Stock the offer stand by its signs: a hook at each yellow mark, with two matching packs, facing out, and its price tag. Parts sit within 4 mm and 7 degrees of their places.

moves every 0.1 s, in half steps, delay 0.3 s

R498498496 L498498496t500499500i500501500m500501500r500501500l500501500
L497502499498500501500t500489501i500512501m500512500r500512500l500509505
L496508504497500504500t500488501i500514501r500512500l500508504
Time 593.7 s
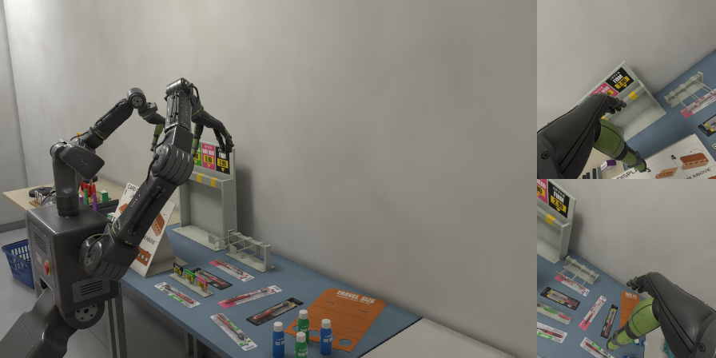C515 R451583656500600500577500563096t515488623i521606624m504606625r487607622l472604602e436576574 L398599750499600499423499437096t515512623i521394624m504394625r487393622l472396602e321598724

L490522516493500508500t500486501i500513500m500512500r500512500
R501498497 L484538526489500514500t500487500i500512500m500512500r500512500l501511503
L476556537485500519500t500488500i500512500m500512500r500512500l500513502
L473568545482500522500t500488500i500511500m500512500r500512500l500512501
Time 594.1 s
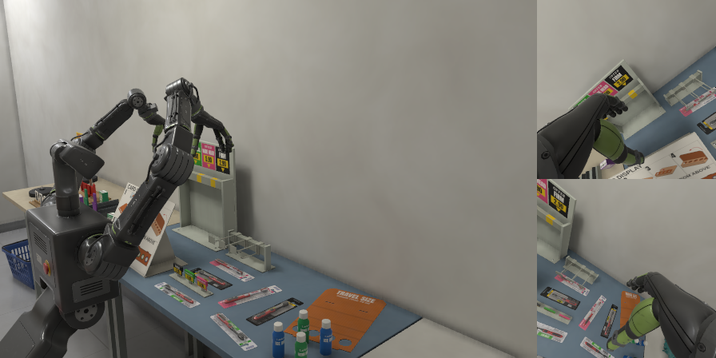C515 R451583656500600500577500563096t515488623i521606624m504606625r487607622l472604602e436576574 L397601751497600497423496437080t515501624i521407625m504405625r488404622l472404607e321598725

L470576551480500526500t500496500i500505500m500505500r500505500
L468578552480500528500t500497500i500503500m500505500r500505500l500501499
L468580548481500525500t500502500i500501500m500501500
L467580541482500522500t500492499i500505499m500503499e521524510
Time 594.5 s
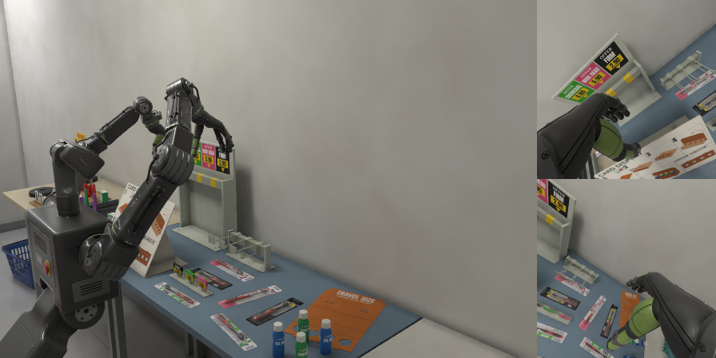C515 R451583656500600500577500563096t515488623i521606624m504606625r487607622l472604602e436576574 L391614760482597485425477439051t515486625i521422625m504419625r488419622l473420610e323603727

L468574525487500518500t500499500i500501500m500501500e503524510
L471564505492500511500t500489499i500505500m500504500
L479546493t500501500i500498500m500501500
L486528489501500502500i500498500
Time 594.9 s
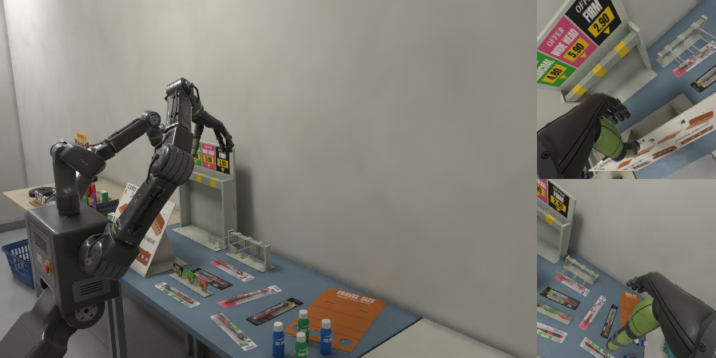C515 R451583656500600500577500563096t515488623i521606624m504606625r487607622l472604602e436576574 L383632770465589471431455444044t515483624i521425625m504422625r488422622l473420609e329608729

L493514490m500499500
L499502494500500500500
hold
hold
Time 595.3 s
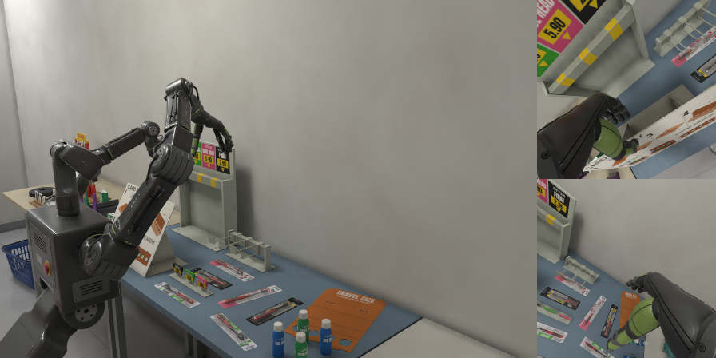C515 R451583656501600500577500564096t515488623i521606624m504606625r487607622l472604602e436576574 L379642769462587469433451445043t515482624i521424625m504424625r488422622l473420609e323614732

hold
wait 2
L498494496
hold
hold
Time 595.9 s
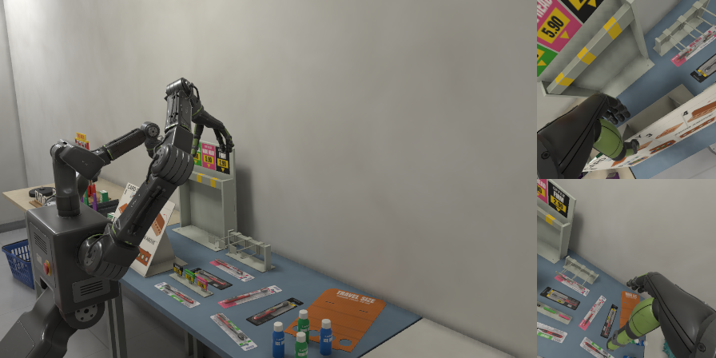C515 R451583656500600500577500563096t515488623i521606624m504606625r487607622l472604602e436576574 L379642769462587469432451445044t515483624i521424625m504424625r488422622l473420609e322614732

hold
L496504493t500490500i500510500m500510500r500511500l500511500
L495512489t500491499i500504500m500502500r500506500l500506500
L488522486t500497500i500503500m500503500
L485532483t500498500i500504500m500504500r500504500l500504500
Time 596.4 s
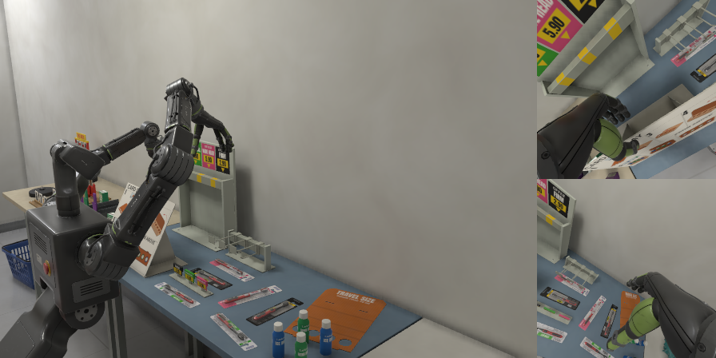C515 R451583656500600500577500563096t515488623i521606624m504606625r487607622l472604602e436576574 L379641769462587469432451445044t515483624i521424625m504424625r488422622l473420609e322614732

L481540480m500505500r500504500
L480542479t500497500m500504500
L482540478t500493499i500504499m500502499l500501500
L483536480t501481495i500510497m500505498
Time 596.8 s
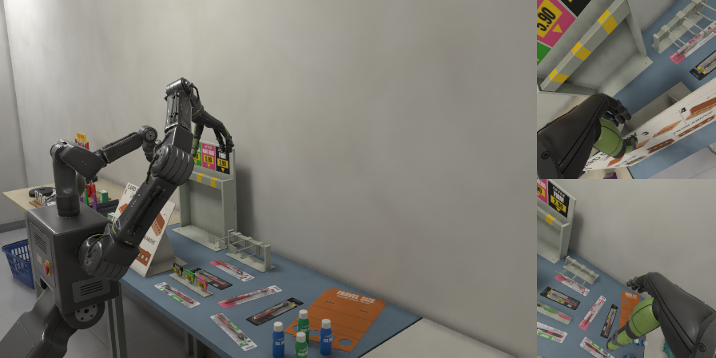C515 R451583656500600500577500563096t515488623i521606624m504606625r487607622l472604602e436576574 L377647766462587469432451445032t515476624i521430625m504429625r488430622l473428609e317617733

L487528484t500497500i500502500m500501500
L492516488t501492498i500504499m500503500
L497506495t499510503i500494502m500498501
hold
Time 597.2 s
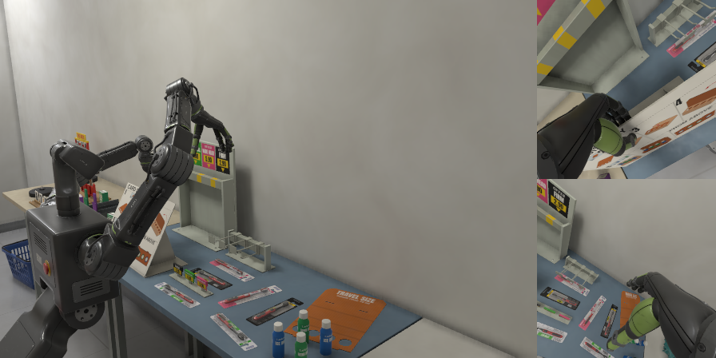C515 R451583656500600500577500564096t515488623i521606624m504606625r487607622l472604602e436576574 L373656762462587469432451445016t515467623i521437624m504434624r488433622l473431609e309623733

hold
hold
Lt500494500i500505500m500504500r500505500l500505500
hold
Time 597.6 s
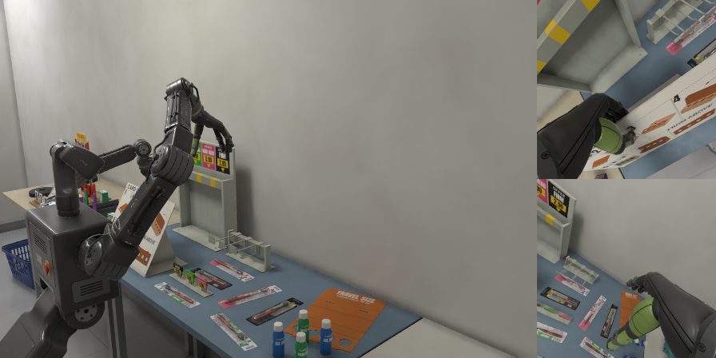C515 R451583656500600500577500563096t515488623i521606624m504606625r487607622l472604602e436576574 L372658761462587469433451445019t515469624i521435625m504435625r488433622l473431609e307624733

Li500506500m500504500r500505500l500505500
Lt500495500i500506500m500504500r500505500l500505500
Lt500496500i500506500m500504500r500505500l500505500
Lt500496500i500506500m500504500r500506500l500505500
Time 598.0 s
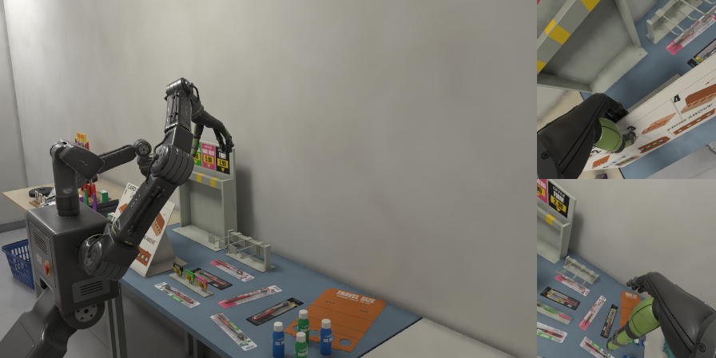C515 R451583656500600500577500563096t515488623i521606624m504606625r487607622l472604602e436576574 L372658761462587469433451445014t515467624i521438626m504437625r488437622l472436609e307624733

Lt500495500i500506500m500505500r500506500l500505500
Lt500495500i500505499m500505500r500506500l500505500
Lt500500499i500503499m500505500l500505500
L498498496t500501499m500505500r500501499
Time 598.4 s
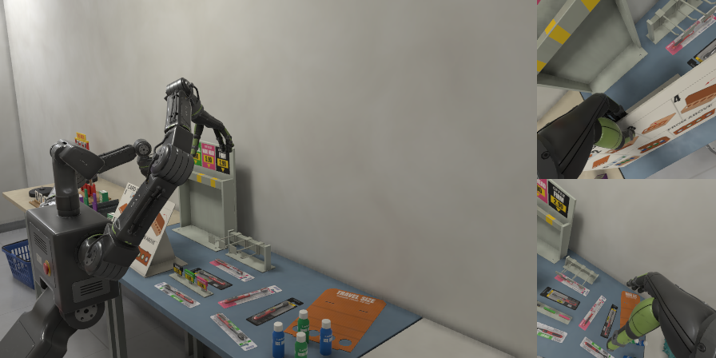C515 R451583656500600500577500563096t515488623i521606624m504606625r487607622l472604602e436576574 L372658761462587469433451445004t515462625i521445626m504442625r488444622l472442609e307624733

Lt501490497i499506498m500500499r500502499l500505500
Lt502481494i499509497m500500498
Lt503475491i499512496m500502498r500502499
Lr501503499l502503499
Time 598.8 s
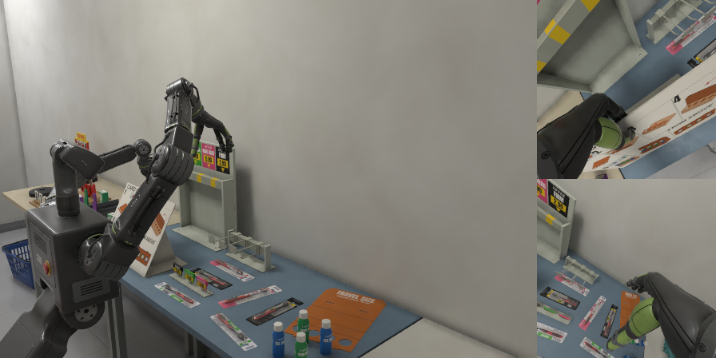C515 R451583656500600500577500563096t515488623i521606624m504606625r487607622l472604602e436576574 L372659761462587469432451445001t515463625i521447626m504448626r487447622l472447609e307624733

L497496495502500499500t502478492i499512495r501504498
L494494492504498498500
L493492490503498496500t502478491
L493490490504500496500i499513495r500503499
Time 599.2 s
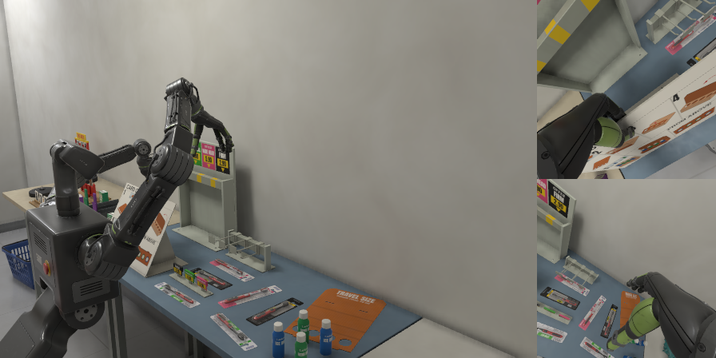C515 R451583656500600500577500564096t515488623i521606624m504606625r487607622l472604602e436576574 L371658761462587469432451445000t515460625i521448626m504447624r487447622l472449610e307624733

L493490490
L494490492504500498500
L496492493e489496496
Le494492496
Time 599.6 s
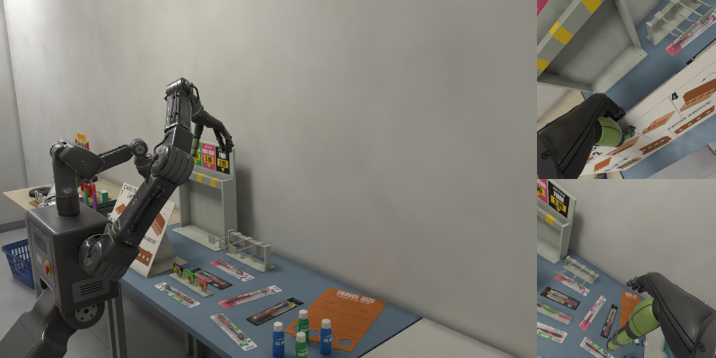C515 R451583656500600500577500563096t515488623i521606624m504606625r487607622l472604602e436576574 L370658760464589471431454444000t515460625i522447626m504447625r487448622l472449610e304625733

hold
hold
L496494496504500498500t501479491i498514494r501504498
L491492491504500496500
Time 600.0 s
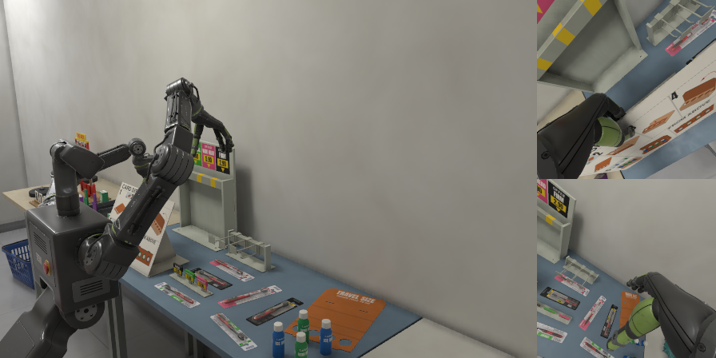C515 R451583656500600500577500563096t515488623i521606624m504606625r487607622l472604602e437576574 L369657759465589472431455444000t515460625i522447626m504447625r487448622l472449610e302624732

L483488484505500493500
L478484478509498491500
L470480472512498487500
L468476472512500485500
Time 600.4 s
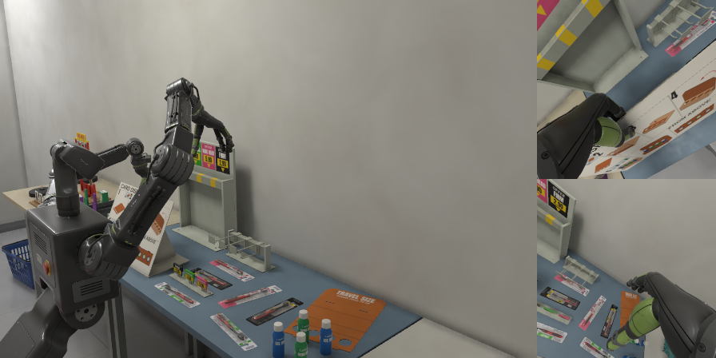C515 R451583656500600500577500563096t515488623i521606624m504606625r487607622l472604602e436576574 L368656759467591473430458443000t515460625i522447626m504447625r487448621l472450610e300624732

L475466477510500488500
L486454485506500495500
L495452491
L500458496
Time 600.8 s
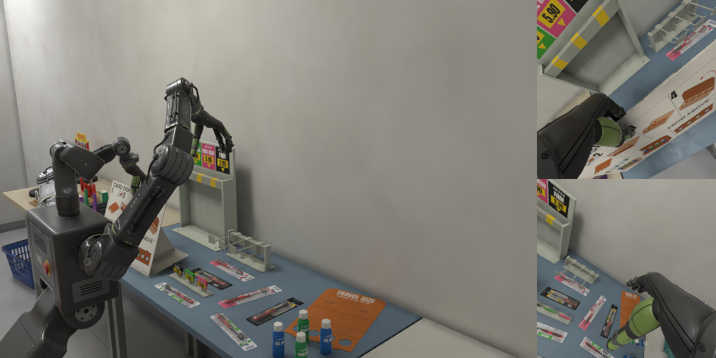C515 R451583656500600500577500564096t515488623i521606624m504606625r487607622l472604602e436576574 L362653754476595481426469440000t516460625i523447626m504447625r488449621l472450610e290628729

L501470497
L499480498
hold
hold
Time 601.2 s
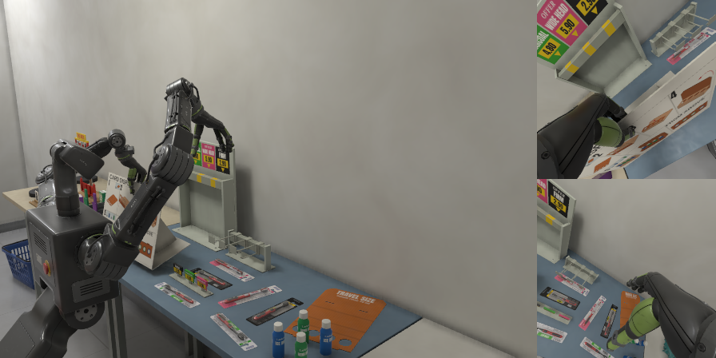C515 R451583656500600500577500563096t515488623i521606624m504606625r487607622l472604602e437576574 L361644753478596482426471439000t516460625i523447626m504447624r488449621l473451609e289626729

hold
hold
hold
Lt500479491i497515493r500502499
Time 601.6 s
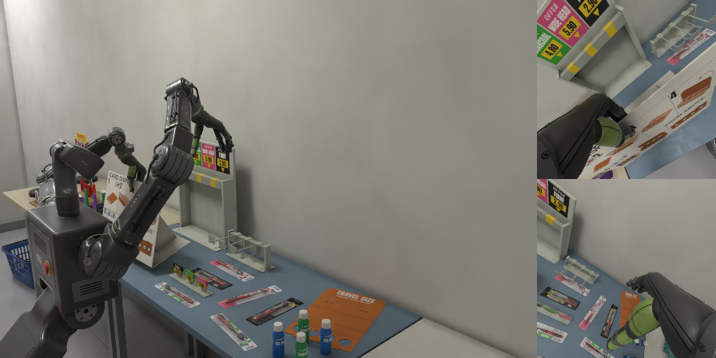C515 R451583656500600500577500563096t515488623i521606624m504606625r487607622l472604602e437576574 L361643753478596482426471439000t516460625i523447626m504447624r488449621l473451609e290625729

L500496496
hold
hold
hold
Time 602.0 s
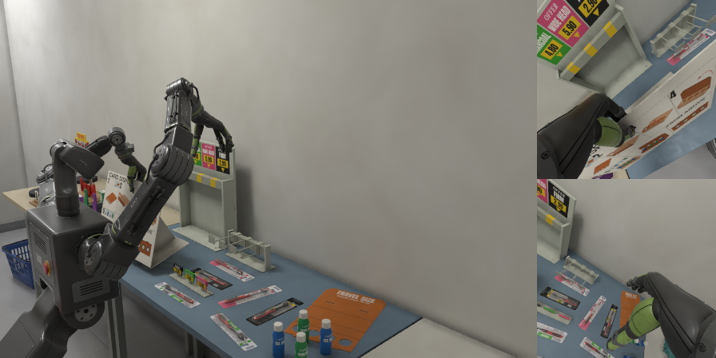C515 R451583656500600500577500564096t515488623i521606624m504606625r487607622l472604602e436576574 L361643753477596482426471439000t515460625i521447626m504447624r487449621l473451609e290625729

R500496496 L501492497
R500486496e500486500 L501482497e497484499
R498470496e500470500 L500468496e497468499
R498456496e498458501 L500454496e497458499
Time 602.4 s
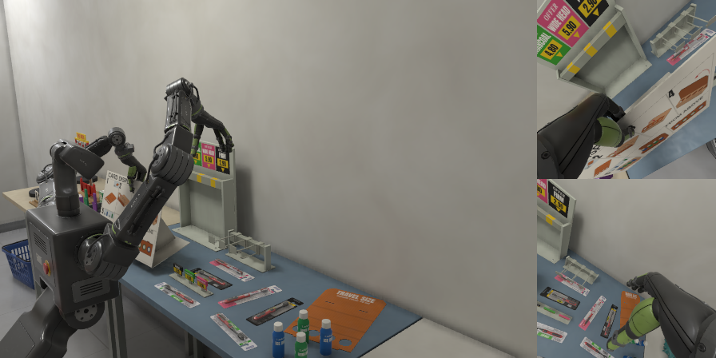C515 R451583656500600500577500563096t515488623i521606624m504606625r487607622l472604602e436576574 L361643753477596482426471439000t515459625i520446626m504447624r487449621l473451609e290625729

R500448496e496456504 L501446497e503456501
R500448496e496456506 L501446497e503456501
R498456496e499458503 L498454496500500500500e500460500
R498456496e501458502 L498454496e500458500
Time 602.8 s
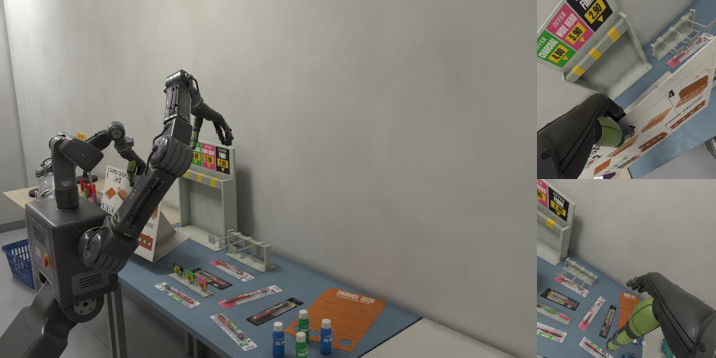C515 R451576656500600500577500563096t515488623i521606624m504606625r487607622l472604602e436570574 L361635753478596482426471439000t515459625i520446626m504447624r487449621l473451609e290620729

R500456496e500458500 L501454497e500458500
R500458496e500458500 L501454497e500456500
R500458496e500458500 L500454496e500458500
R500456496e500458500 L500454496t500480492m500501500l499500500e500458500
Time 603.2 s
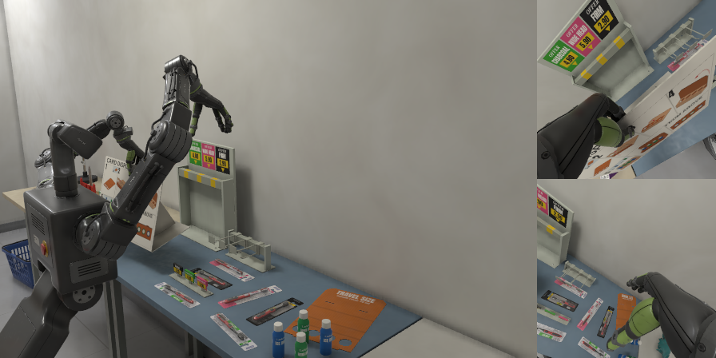C515 R451566656500600500577500563096t515488623i521606624m504606625r487607622l472604602e436561575 L361625753478596482426471439000t515459624i520446626m504447624r487449621l473451609e290610729

R500456496e500458500 L498454496e500458500
R498462496e504460498 L498460496e497460499
R498476496e504468496 L500472496e496468500
R500490496
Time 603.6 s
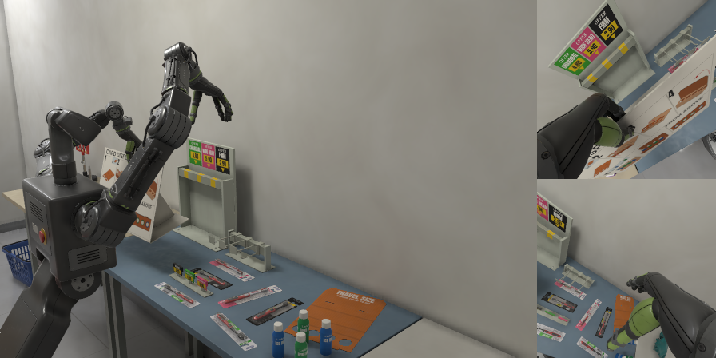C515 R451557656500600500577500563096t515488623i521606624m504606625r487607622l472604602e436551575 L361616753478596482426471439000t515459625i520446626m504447625r487449621l472451609e290601729

hold
hold
hold
hold
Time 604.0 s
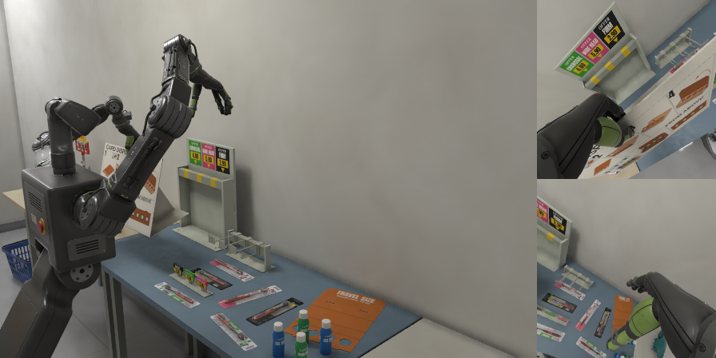C515 R451553656500600500577500564096t515488623i521606624m504606625r487607622l472604602e437545574 L361612753478596482426471439000t514460625i520446626m504447625r487449621l472451609e290594729

Li500515494m500502499l501501500
B500497500
B500492500
B500486500
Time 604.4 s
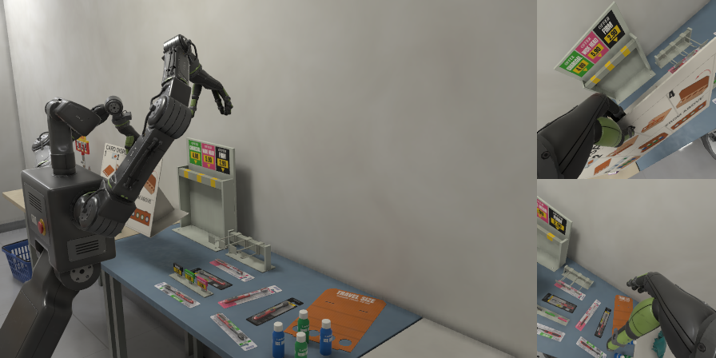C515 R451553656500600500577500564096t515488623i521606624m504606625r487607622l472604602e436545574 L361612753478596482426471439000t514460625i520446626m504447625r487449621l472451609e290595729

B500481500
B500475500
B501470500
B501466500
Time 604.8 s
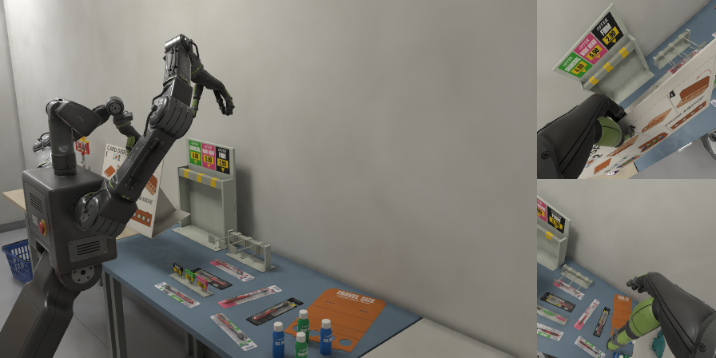C515 R453553653501600500577500564096t515488623i521606624m504606625r487607622l472604602e439545571 L363612750478596482426471439000t515460625i522446626m504447625r487449621l473451609e292594726

B501462500
B500457500
B500453500
B501449500
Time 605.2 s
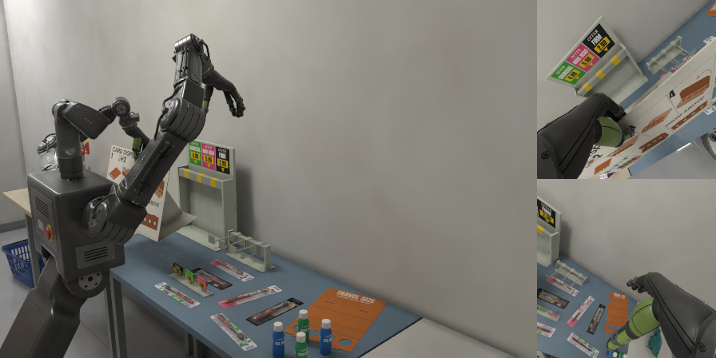C515 R463553642500600500577500563096t515488623i521606624m504606625r487607622l472604602e447545562 L373612739478596482426471439000t515460625i522446626m504447625r487449621l472451609e300594717

Lr501501500l501501499 B501445499
B501442499
B501439500
B501436500
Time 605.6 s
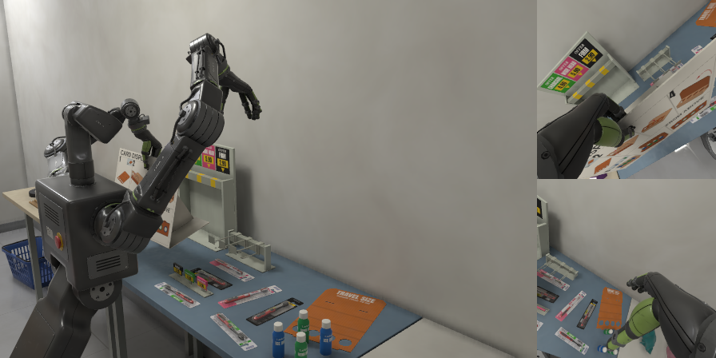C515 R476553626501600500577500563096t515488623i521606624m504606625r487607622l472604602e460545546 L386612723478596482426471439000t515460625i522446626m504447625r487449621l473451609e313594701

B500433500
B501432500
B501431500
B501430500
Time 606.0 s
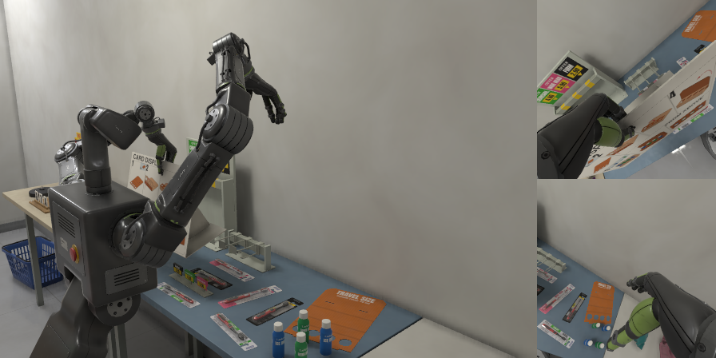C515 R494553605500600500577500563096t515488623i521606624m504606625r487607622l472604602e477545526 L404612702478596482426471439000t515460625i522446626m504447625r488449622l473451609e330594681

B501429500
B501428500
B501430499
B501431499
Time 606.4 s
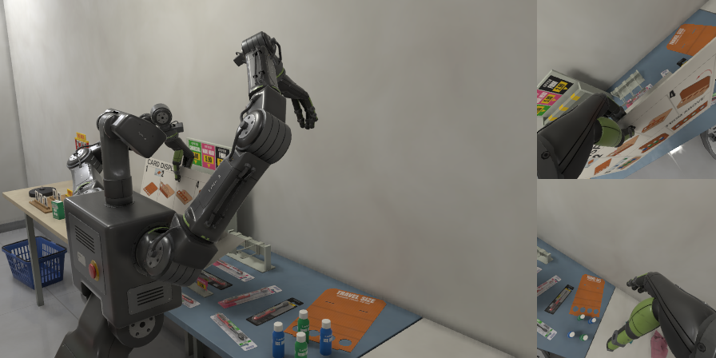C515 R513553582500600500577500563096t515488623i521606624m504606625r487607622l472604602e496545503 L423612678478596482426471439000t515460625i522446626m504447625r488449622l473451609e349595658

B501431500
B501433500
B500435500
B500437500
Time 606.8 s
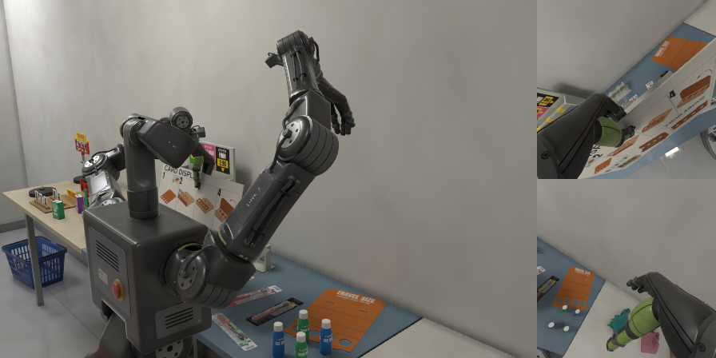C515 R533553558500600500577500563096t515488623i521606624m504606625r487607622l472604602e516545479 L444612655478596482426471439000t515460625i522446626m504447625r488449622l473451609e370595634

B501440500
B501443500
B501446500
B501450500
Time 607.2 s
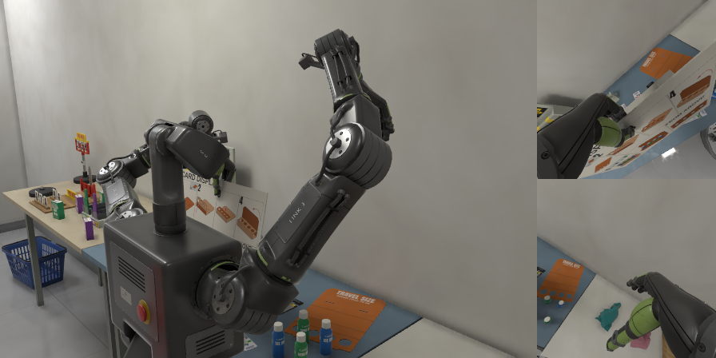C515 R551553536500600500577500563096t515488623i521606624m504606625r487607622l472604602e534545457 L462612633478596482426471439000t515460625i522446626m504447625r488449622l473451609e388595611

B501454500
B500457500
B500462500
B500467500
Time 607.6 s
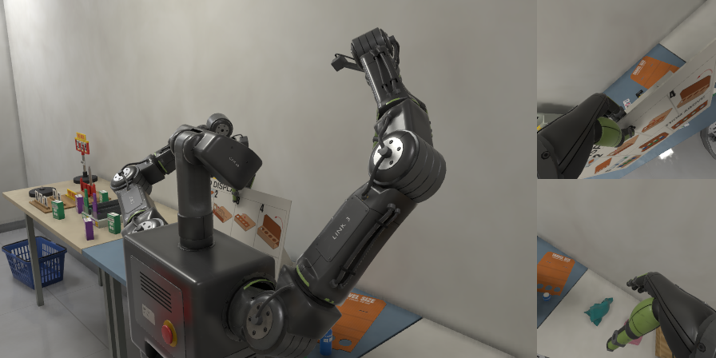C515 R566553518500600500577500563096t515488623i521606624m504606625r487607622l472604602e550545439 L477612615478596482426471439000t515460625i522446626m504447625r488449622l473451609e403595593

Lt500481492i498516493m501502499r500502499l502501499 B501472500
B501477500
B500482500
B500488499
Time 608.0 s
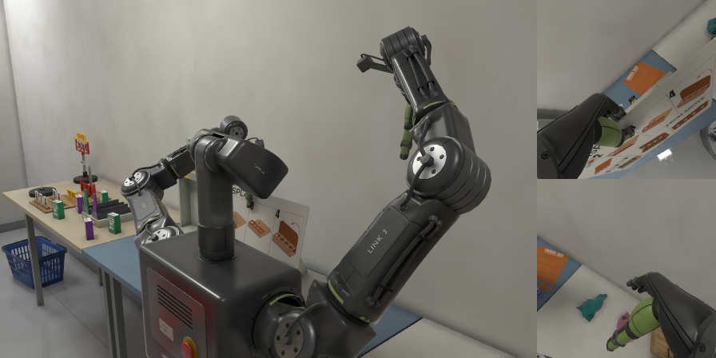C515 R577553505500600500577500563096t515488623i521606624m504606625r487607622l472604602e560545425 L487612602478596482426471439000t515460625i522446626m504447625r488449622l473451609e414595580

Li499516494l500499500 B500493500
hold
hold
hold
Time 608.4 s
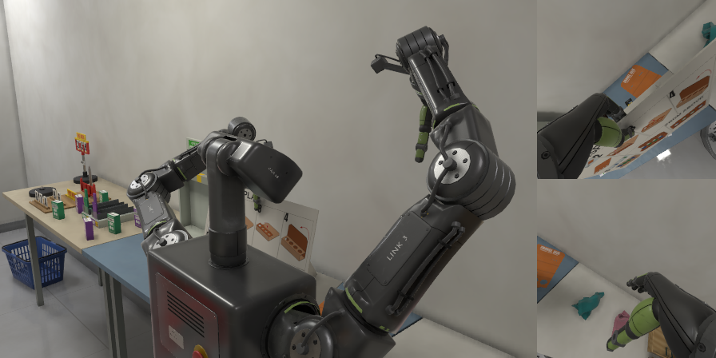C515 R581553500500600500578500563096t515488623i521606624m504606625r487607622l472604602e566545419 L492612597477596482426471439000t515460625i520447626m505447625r488449621l474451608e420595574

hold
Lm500501499l499500500
hold
hold
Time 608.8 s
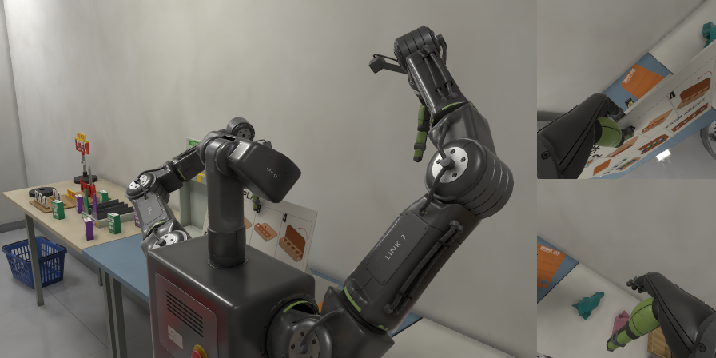C515 R580553501501600500577500563096t515488623i521606624m504606625r487607622l472604602e566545419 L491612598478596482426471439000t514460625i520447626m505447625r488449621l474450608e420595573

hold
hold
hold
L503496492
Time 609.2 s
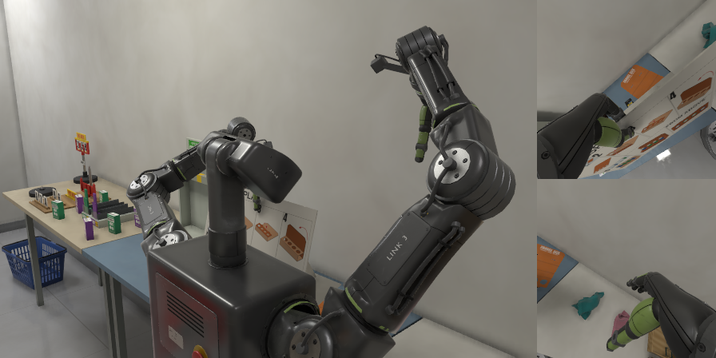C515 R581553500500600500577500563096t515488623i521606624m504606625r487607622l472604602e566545418 L492612597478596482426471439000t514460625i520447626m505446625r488449621l473450609e420595573

L508496485
L512496476
L517496467
L525496456
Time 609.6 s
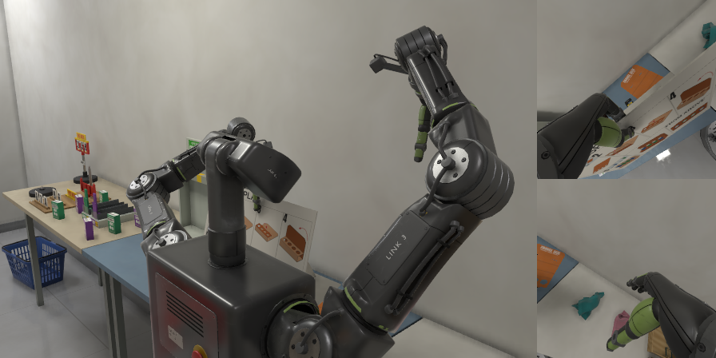C515 R581553500500600500577500563096t515488623i521606624m504606625r487607622l472604602e566545418 L492612597478596482426471439000t514460625i519447626m505446624r488449621l473450609e420595573

L531498446
L539498435
L544498426500502500500
L548498418e534476505
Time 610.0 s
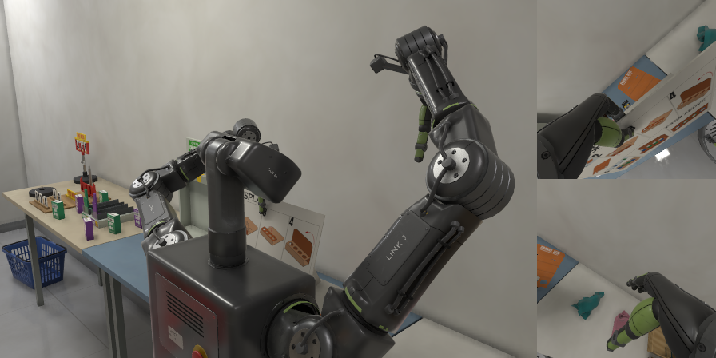C515 R581553500500600500577500563096t515488623i521606624m504606625r487607622l472604602e566545418 L496612589478596482426471439000t514460625i519447626m505446624r488449621l473450609e421594574

L551500411e540470504
L553500410499500498500e549468504
L553500410e557468502
L554500408t502480492m500501500e565466501
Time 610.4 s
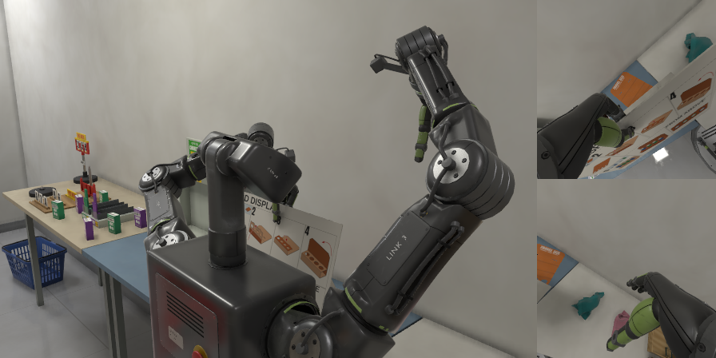C515 R581553500500600500577500563096t515488623i521606624m504606625r487607622l472604602e566545418 L506613573477596483425472440000t514460625i519447626m505446624r488449621l473450609e428590575

L554500408e574464496
L554498408498502501500e576460491
L553500410e578462485
L553500410e580464480
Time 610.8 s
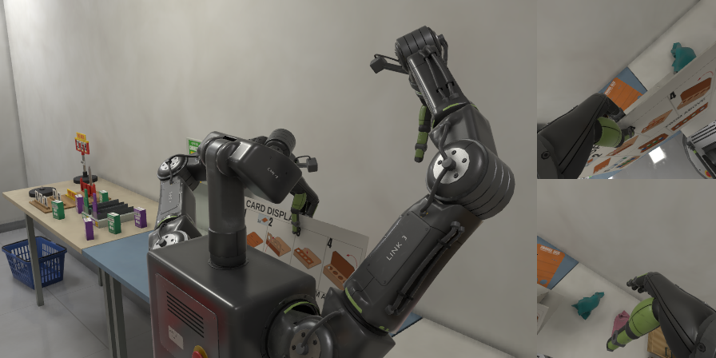C515 R581553500500600500577500563096t515488623i521606624m504606625r487607622l472604602e566545419 L518614554478596482425472440000t514460625i519447626m505446625r488449621l473450609e440583576

L553500410499500498500e583466474
L553498410e585468468
L551500411e586470461
L553502410500502500500e585474455
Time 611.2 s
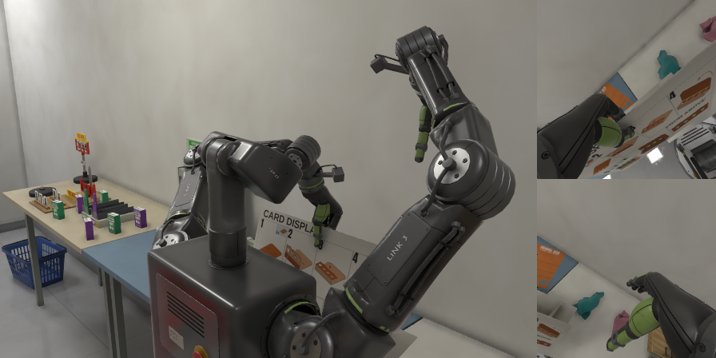C515 R581553500500600500577500563096t515488623i521606624m504606625r487607622l472604602e566545419 L530615534477596482425471441000t514460625i519447626m505446625r488449621l473450609e457574572

L554508412e583480451
L552520416e580488450
L549536424499500498500e575500453
L547554434e570512458
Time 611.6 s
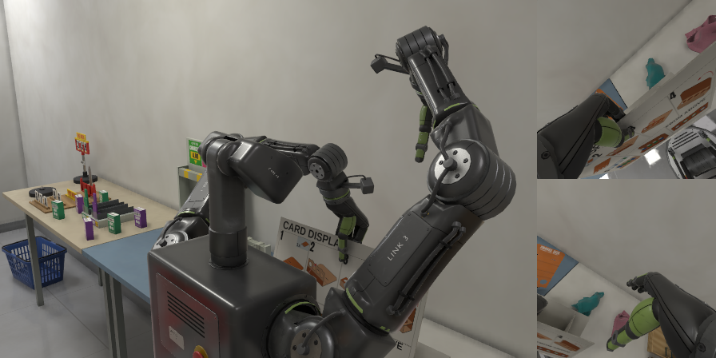C515 R581553500500600500577500563096t515488623i521606624m504606625r487607622l472604602e566545419 L543616515477596482424471441000t514460625i519447626m505446625r488449621l473450609e476567564

L545566443
L538568456
L529568465
R496498500 L517564476
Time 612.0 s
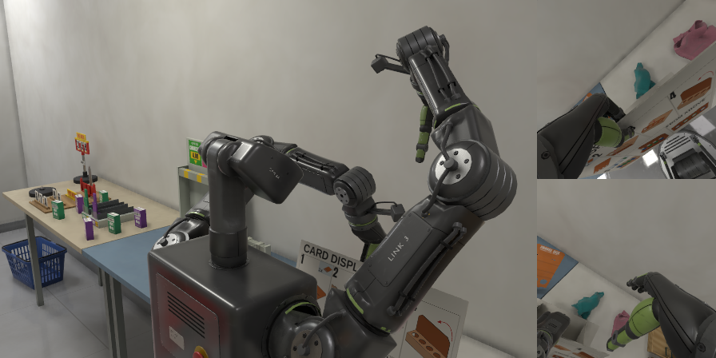C515 R581553500500600500577500563096t515488623i521606624m504606625r487607622l472604602e566545419 L554626499478596482424471442000t514460625i519447626m505446625r488449621l473450609e493567553

L509556487t503481493l499500500
L502546495
L497536499
L496522500e504508500
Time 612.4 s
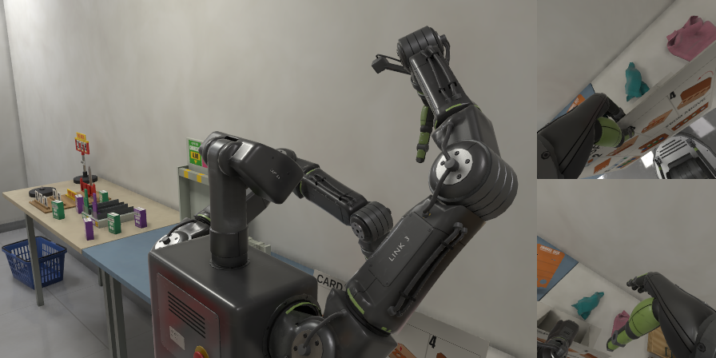C515 R582553499500600500577500563096t515488623i521606624m504606625r487607622l472604602e566545418 L560641492478596482424471442000t514460625i519447626m505446625r488449621l473450609e505573547

L498510501e502502499
L498502501
hold
hold
